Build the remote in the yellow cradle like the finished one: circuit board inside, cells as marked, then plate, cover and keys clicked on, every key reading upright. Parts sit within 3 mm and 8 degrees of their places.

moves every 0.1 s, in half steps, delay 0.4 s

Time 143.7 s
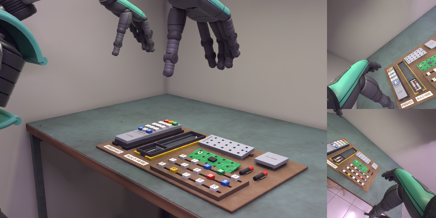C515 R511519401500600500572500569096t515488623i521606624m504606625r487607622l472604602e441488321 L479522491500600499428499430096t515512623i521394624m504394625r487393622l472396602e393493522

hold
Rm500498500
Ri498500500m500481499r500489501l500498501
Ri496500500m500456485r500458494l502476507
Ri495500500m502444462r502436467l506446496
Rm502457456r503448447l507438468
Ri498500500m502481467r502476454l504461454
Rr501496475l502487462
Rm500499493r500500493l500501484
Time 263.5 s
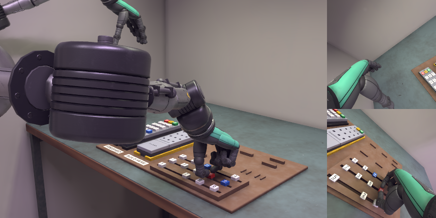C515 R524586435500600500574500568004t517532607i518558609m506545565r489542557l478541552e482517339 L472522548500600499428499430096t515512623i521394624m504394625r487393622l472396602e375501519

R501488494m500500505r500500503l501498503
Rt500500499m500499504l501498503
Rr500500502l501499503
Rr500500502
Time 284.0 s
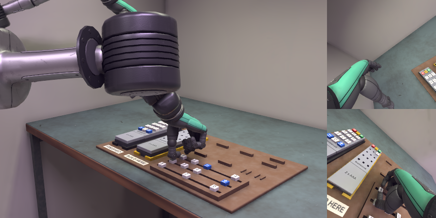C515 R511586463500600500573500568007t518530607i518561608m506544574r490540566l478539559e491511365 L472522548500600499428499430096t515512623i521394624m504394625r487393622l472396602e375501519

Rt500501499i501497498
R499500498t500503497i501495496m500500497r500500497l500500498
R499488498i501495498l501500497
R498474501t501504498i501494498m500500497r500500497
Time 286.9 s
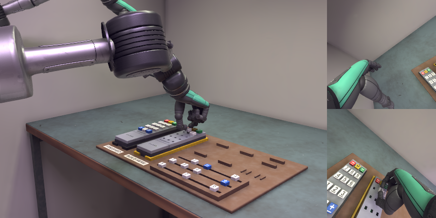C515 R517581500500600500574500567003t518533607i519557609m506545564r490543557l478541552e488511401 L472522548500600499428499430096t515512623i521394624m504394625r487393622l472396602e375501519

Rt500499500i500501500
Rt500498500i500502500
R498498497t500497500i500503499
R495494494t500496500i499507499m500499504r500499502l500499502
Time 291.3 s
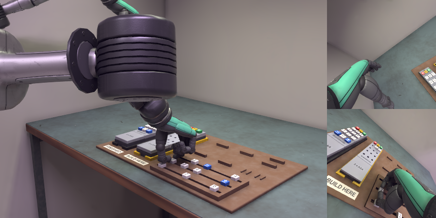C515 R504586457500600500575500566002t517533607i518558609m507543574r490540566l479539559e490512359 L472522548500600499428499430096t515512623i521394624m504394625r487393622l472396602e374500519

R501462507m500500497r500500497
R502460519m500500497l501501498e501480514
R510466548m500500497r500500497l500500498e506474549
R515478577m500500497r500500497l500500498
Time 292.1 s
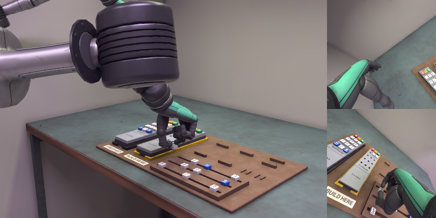C515 R506578466500600500575500566002t518533606i518558608m507543568r491540560l479540554e491507367 L472522548500600499428499430096t515512623i521394624m504394625r487393622l472396602e375501519

R520500599t499503499m500501499r500502499
R519502595
R513510574
R510516548
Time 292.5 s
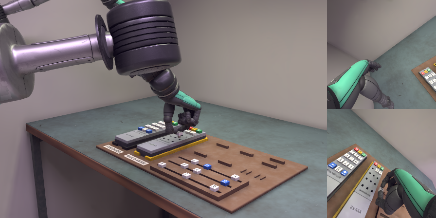C515 R510577487499600499575501567002t518533606i519558608m507543565r490541558l478541553e490507388 L472522548500600499428499430096t515512623i521394624m504394625r487393622l472396602e375501519

R505512522
R502504506
hold
hold
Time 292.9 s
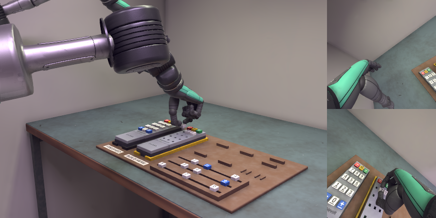C515 R514579503500600499575501567003t517533607i519557608m507544564r490542557l478541552e487510403 L472522548500600499428499430096t515512623i521394624m504394625r487393622l472396602e375501519

R498502501
R500504503
R500506503
R500508500
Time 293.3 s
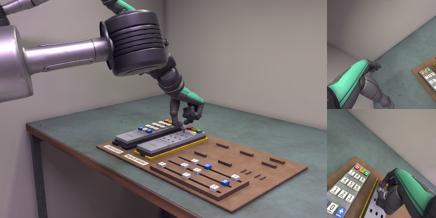C515 R514579503500600500575500566003t517533607i519557608m507544564r490542557l478541552e486511404 L472522548500600499428499430096t515512623i521394624m504394625r487393622l472396602e375501519

hold
hold
hold
R500502500t500502499i500498499
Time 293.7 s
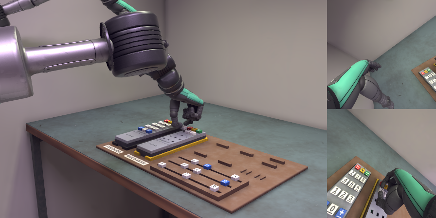C515 R514581504500600500575500567003t517533607i519557608m507544564r490542557l478541552e486511405 L472522548500600499428499430096t515512623i521394624m504394625r487393622l472396602e375501519

R500506500t499500500i500499500
Rt500499500i500501500
Rt500498500i500502500
R499496498t501497500i500503500
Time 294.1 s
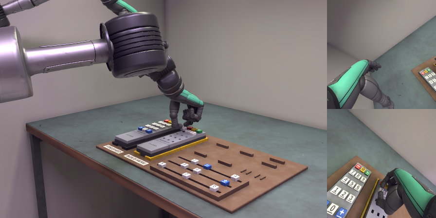C515 R514581504500600500575500566003t517533607i519557608m507544564r490542557l478541552e486512405 L472522548500600499428499430096t515512623i521394624m504394625r487393622l472396602e375501519

R497494492i499506500m500499504r500500502l500499502
R494494482m500500506r500500504l500499504
R490500475m500500506l500499503e508490478
R491512482i500501500m500500506r500500504e504494486
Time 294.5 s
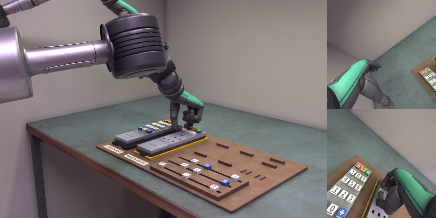C515 R514582504500600500575500567006t517531607i518559608m507544564r490542557l478541552e486512405 L472522548500600499428499430096t515512623i521394624m504394625r487393622l472396602e375501519

R497524492t500501499r500500502l500500502
R499534498r500500502
R499542498r500500502
R498540497l501500502
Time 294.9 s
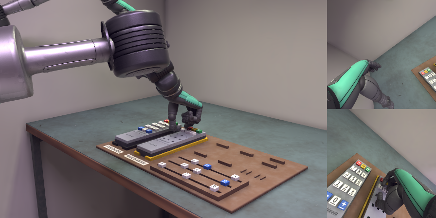C515 R512582500500600500575499566009t518530607i518564608m507544571r490542562l478540556e487510401 L472522548500600499428499430096t515512623i521394624m504394625r487393622l472396602e375501519

Ri499503505r500499501
Ri499504507
Ri498504508r500499501
R495532497t500496500i498509509r500499501
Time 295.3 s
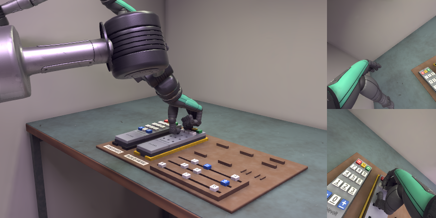C515 R513583501502600503575497566007t518531606i519561603m507544573r490542564l478540558e487512402 L472522547500600499428499430096t515512623i521394624m504394625r487393622l472396602e375501519

R495512497i497510509m499500501
R495492491i497512509r500499501
R501486476i497511508
R508486453i498510505e511478456
R511492420
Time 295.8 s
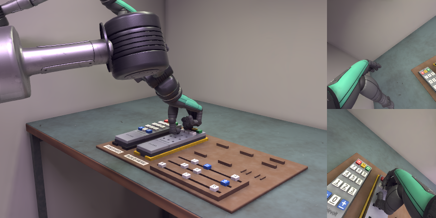C515 R512583500501600502575497566010t518528606i518563606m507544573r490541565l479540559e488512401 L472522547500600499428499430096t515512623i521394624m504394625r487393622l472396602e375501519

R511496394498498501500i500500499
R512500383i501495496
R512500383i502493495
R513500385e497502383
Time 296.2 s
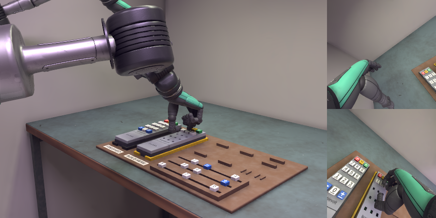C515 R513580491501600500575499566017t518527606i516574613m506544574r490540566l479540559e490508392 L472522548500600499428499430096t515512623i521394624m504394625r487393622l472396602e374501519

R513498385e488506385
R512498383e479514386
R512502386e472522390
R511508410
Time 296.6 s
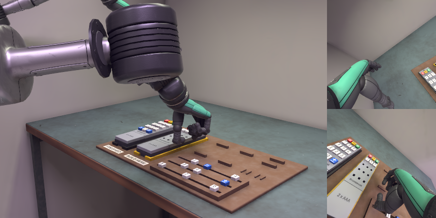C515 R515580467500600500574499567014t518527606i517568608m506544574r490540566l479540559e491509368 L472522548500600499428499430096t515512623i521394624m504394625r487393622l472396602e375501519

R507516438
R504512469
hold
R500500500500498500500
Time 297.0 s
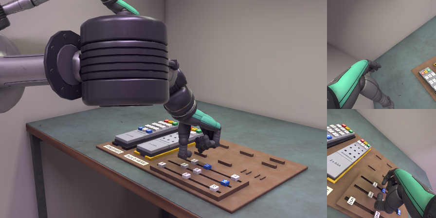C515 R517581445500600501574500567014t518527606i518567608m506544574r490540566l479540559e486512346 L472522548500600499428499430096t515512623i521394624m504394625r487393622l472396602e375501519

hold
hold
R500510503i500497500
R498520507t500502500i500495500
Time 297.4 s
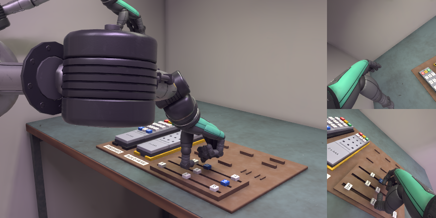C515 R518582441500600500574500568014t518527606i518567608m506544574r490540566l479540559e484514343 L472522548500600499428499430096t515512623i521394624m504394625r487393622l472396602e375501519

R499522506500502500500i500495500
R500516503t500504500i501495500
R500508500i501495500
Rt500503500i501495500
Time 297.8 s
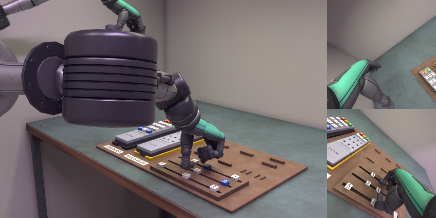C515 R518584442500600500573500568012t518527606i518565608m506544574r490540566l479540559e485514344 L472522548500600499428499430096t515512623i521394624m504394625r487393622l472396602e375501519

Rt500503500i500495500
Rt500503500i500495500
Rt500503500i500495500
Rt500499500i500498499
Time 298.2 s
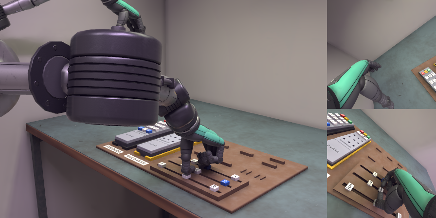C515 R518587442500600500574500567005t518531606i519560608m506543574r490540566l479540559e485515345 L472522548500600499428499430096t515512623i521394624m504394625r487393622l472396602e375501519

Rt501502498i501496497m500500499r500500498l500500499
R499500498t500503498m501500497r500500497l500500497
R499488498t500504498i501495498
R498474501m500500497r500500497
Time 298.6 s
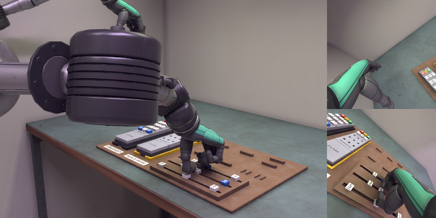C515 R518586442500600501574500567003t517533607i518557609m506543574r490540566l479540559e485515345 L472522548500600499428499430096t515512623i521394624m504394625r487393622l472396602e375501519

R499460508m500500497r500500497l501501498
R499456524m500500497l501501498
R496466557m500500497r500500497l500501498
R494480586e527468583
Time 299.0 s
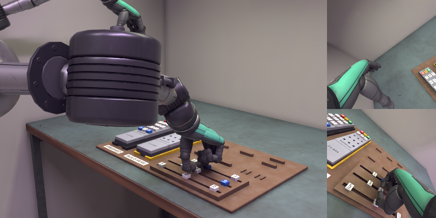C515 R518584442500600500574500567003t518533607i519557609m507543571r490540563l479540556e485514344 L472522548500600499428499430096t515512623i521394624m504394625r487393622l472396602e375501519

R493492605m500500497r500501498l500500498e527468609
R493496607
R490500607
R492502606m500501499r499501499l500501499
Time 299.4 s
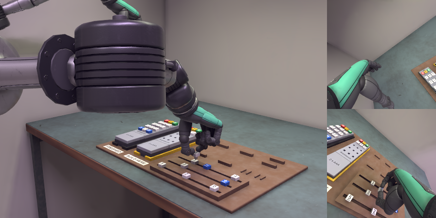C515 R517578453500600500574500567002t518533607i519557609m506544567r490540560l479541554e488510353 L472522548500600499428499430096t515512623i521394624m504394625r487393622l472396602e375501519

R495500606
R494502599e491500601
R494508576e489502580
R496514549
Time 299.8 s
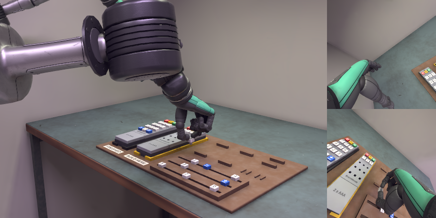C515 R516577475500600500574500567003t518533607i519557609m506544565r490541558l479541552e491507376 L472522548500600499428499430096t515512623i521394624m504394625r487393622l472396602e374501519

R500510523
hold
hold
R499500498500502500500
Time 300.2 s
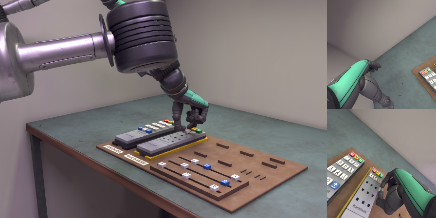C515 R515579491500600500574501567003t518533607i519557609m506544565r490542558l478542552e490508392 L472522548500600499428499430096t515512623i521394624m504394625r487393622l472396602e375501519

hold
hold
R500502500
R500504500
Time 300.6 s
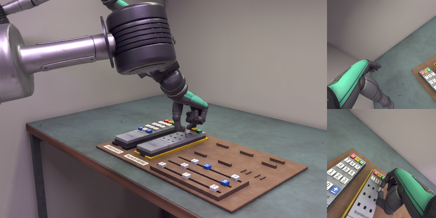C515 R515579492500600500574500567003t518533607i519557609m506544565r490542558l478542552e490508393 L472522548500600499428499430096t515512623i521394624m504394625r487393622l472396602e375501519

R500506500
R500508500
hold
R499502498
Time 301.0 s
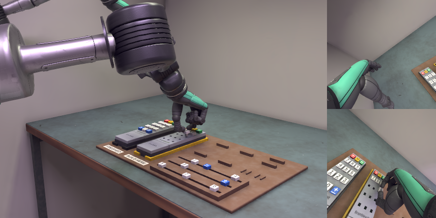C515 R515580493500600500575500567003t518533607i519557609m506544565r490542558l478542552e490508394 L472522548500600499428499430096t515512623i521394624m504394625r487393622l472396602e375501519

hold
hold
R500502500t500502499i501496498
R500504500t500501499i500498499
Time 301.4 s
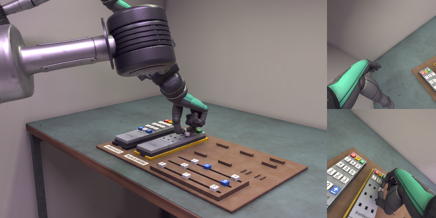C515 R515581493500600500575500567003t518533607i519557609m506544565r490542558l478542552e490509394 L472522548500600499428499430096t515512623i521394624m504394625r487393622l472396602e375501519

Rt500499500i500501500
Rt500498500i500502500
R498498497t500497500i500503500
R496494495t500496500i499506500m500499503r500500502l500499502
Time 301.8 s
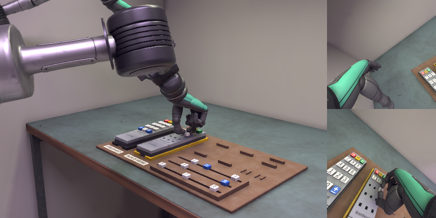C515 R515582493500600500575500567003t518533607i519557609m506544565r490542558l478542552e490509394 L472522548500600499428499430096t515512623i521394624m504394625r487393622l472396602e375501519

R492494486t500498500i499505499m500500506r500499504l500498504
R488500479t500500499m500499507l500500503
R491514482t500501500m500500506l501499504
R497524492r500500502l501499504
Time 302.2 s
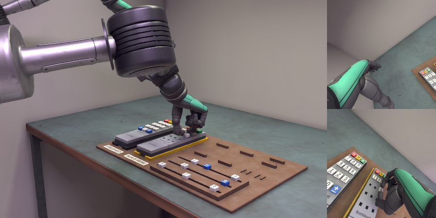C515 R515581492500600500575500567007t518530607i518561609m506544565r490541558l478541552e490509394 L472522548500600499428499430096t515512623i521394624m504394625r487393622l472396602e375501519

R498534497r500500502
R498542497r500500502
R496542495r500500502
Ri499501506r500500502
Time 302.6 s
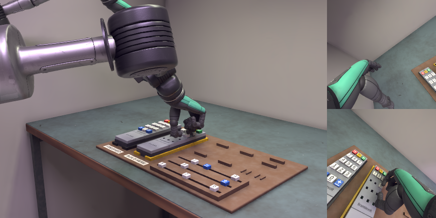C515 R514582489500600501575499567009t518530606i518564606m506544573r490540562l478540557e490509391 L472522548500600499428499430096t515512623i521394624m504394625r487393622l472396602e375501519

hold
Ri499502508
R493532495t500497500i498507509m500500501e498500507
R492512493i498508510
